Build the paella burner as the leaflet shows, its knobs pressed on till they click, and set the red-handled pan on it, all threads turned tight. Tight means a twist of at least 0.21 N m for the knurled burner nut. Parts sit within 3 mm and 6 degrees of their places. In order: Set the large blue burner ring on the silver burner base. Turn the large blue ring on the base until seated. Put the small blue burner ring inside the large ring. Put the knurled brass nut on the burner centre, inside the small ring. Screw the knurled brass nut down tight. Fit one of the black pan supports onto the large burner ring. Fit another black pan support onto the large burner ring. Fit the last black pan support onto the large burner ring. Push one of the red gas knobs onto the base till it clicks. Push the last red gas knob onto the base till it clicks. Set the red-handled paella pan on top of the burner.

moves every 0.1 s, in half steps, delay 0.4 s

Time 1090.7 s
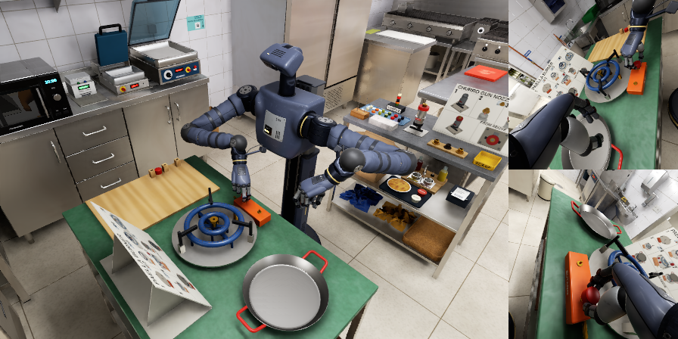C535 R494719512501600499516499401026t515526624i524567625m506567625r490543556l478542551e427687585 L550677453500600500600500499027t514474624i524433625m506432625r490460566l479460559e636657490

hold
hold
R499502502
hold
hold
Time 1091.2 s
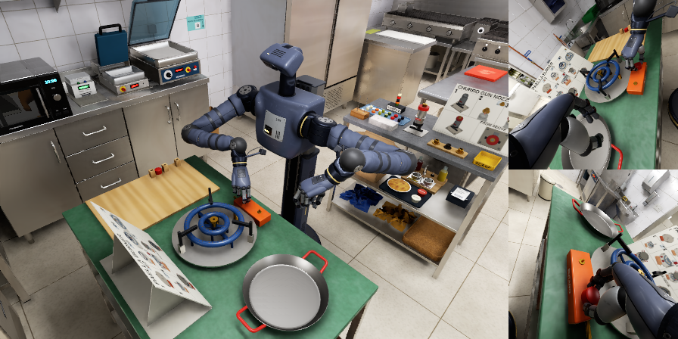C535 R494721512501600499516499401026t515526624i524567625m506567625r490543556l478542551e428688586 L550677454500600500600500499027t514474624i524433625m506432625r490460566l479460559e636657490

R499504502
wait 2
R499510502t504529489i498485495m500485494
R499516502t506541481i497478492m499479491
R499520502t506542479m499478490
R499522502
R499526502t505542479
R499526502
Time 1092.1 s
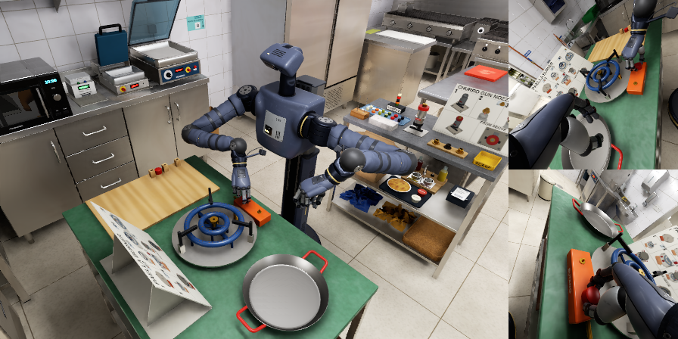C535 R494722512501600498516498401025t516527624i524566625m506567625r490543556l478542551e427688587 L550677454499600500600501499027t514474624i524433625m506432625r490460566l479460559e636657490

R499526502
R499524502
R499516502
R499506502
R499502502
R499498502
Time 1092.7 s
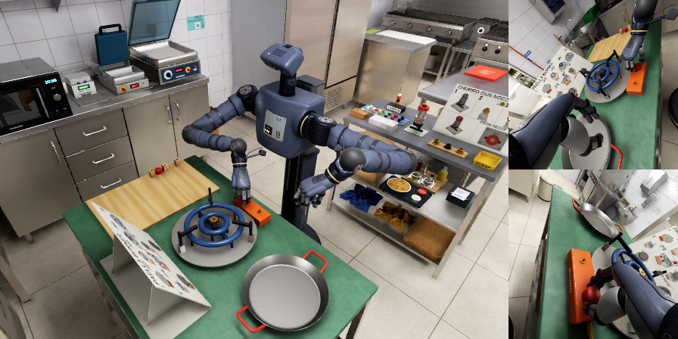C535 R494722512501600497516497401024t516527624i524567625m506567625r490543556l478542551e428689587 L550677454499600500600501499027t514474624i524433625m506432625r490460566l479460559e636657490

R499498502
hold
hold
Rt502523493i498489497m500489496
Rt500499500i500499500m500499500
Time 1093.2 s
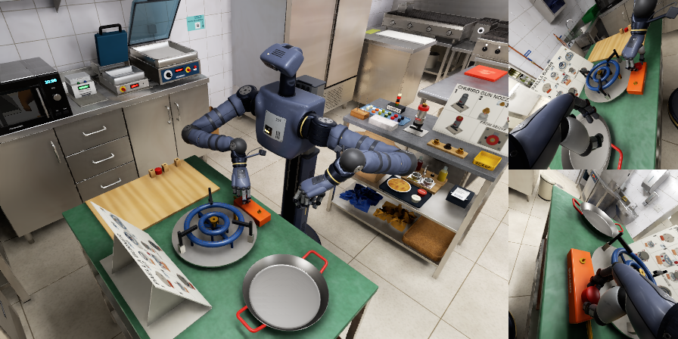C535 R494722512501600499516499401024t516527624i524567625m506567625r490543556l478542551e427689587 L550677453500600500600500499027t514474624i524433625m506432625r490460566l479460559e636657490

Rt500499500i500501500m500501500
Rt500498500i500503500m500502500
Rt500497500i500503500m500503500
Rt500492500i500508500m500507500r500499502l500499501
Rt499492500i500508500m500509500r500500504l500499503
Rt499495500i500504500m500505500r500499504l500499503
Rm500501500r500497504l501498506
Rr500497504l500500503
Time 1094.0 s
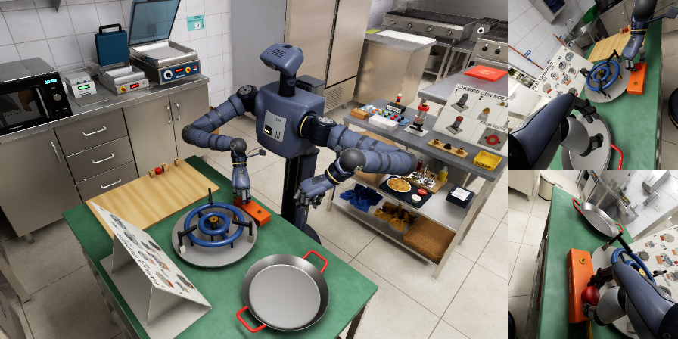C535 R494722512501600499516499401032t516523624i524571625m506571625r490543556l478542551e427688587 L549677454500600500600500499027t514474624i524433625m506432625r490460566l479460559e636657490

R499486502r500499504l500501503
R496460502r500501503l500500502
R476448513500496500500r500500502l501499503
R438452532500490500500r500500502
R408468547500486500500e446464597
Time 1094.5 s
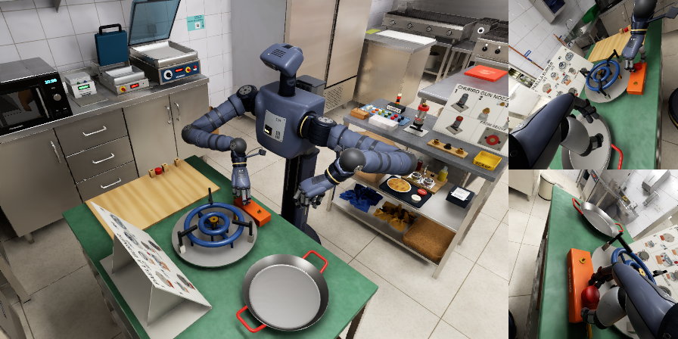C535 R494722512501600499516499401045t515517624i524576626m506577625r490540562l478539557e427688587 L549677454500600500600500499027t514474624i524433625m506432625r490460566l479460559e636657490

R394486557501482498500
R390500559501482498500
R388504558500482500500
R390504559502482501500
R390504559502482501500
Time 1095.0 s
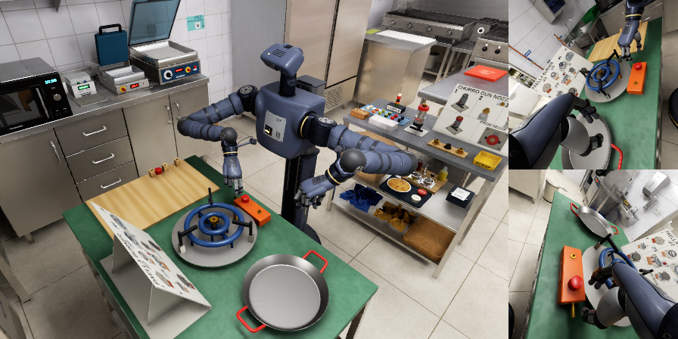C535 R482711518500600499522499402044t515517624i524576626m506577625r490540566l479539560e420681597 L550677453499600500600501499027t514474624i524433625m506432625r490460566l479460559e636657490

R388504558500482500500
R388504558500482500500
R388504558502482501500
R389504556502482501500
R391504558502482501500
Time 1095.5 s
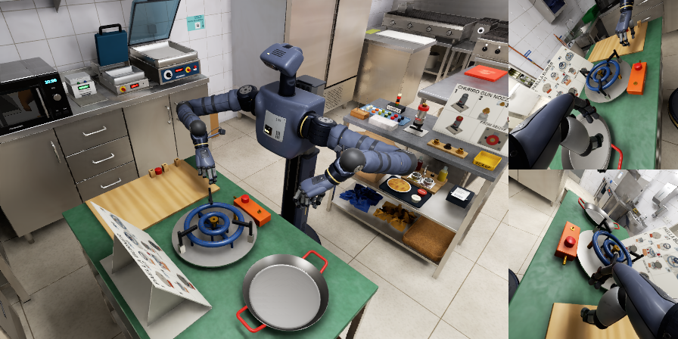C535 R452712534501600500538499408044t515517624i524576626m506577625r490540566l479539560e414676630 L550677454499600500600501499027t514474624i524433625m506432625r490460566l479460559e636657490

R390504559502482501500e504484525
R388504558500482500500
R388504558500482500500
R392506556502482501500
R396506554502482501500
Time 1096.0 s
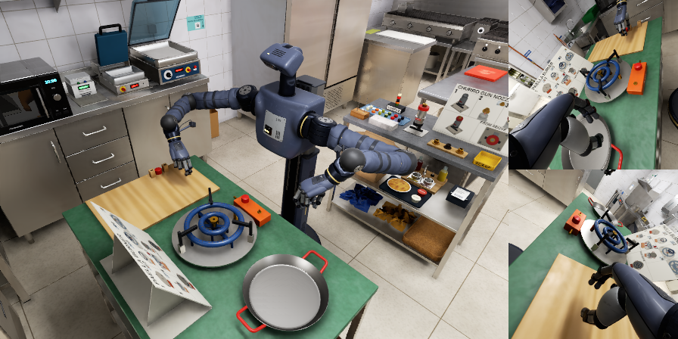C535 R419713552501600500554500416044t515517624i524576626m506577625r490540566l479539560e417672648 L550677454499600500600501499027t514474624i524433625m506432625r490460566l479460559e636657490

R418516543502486501500
R454532524502492501500
R483534510
R496518502500498503500
R500504500
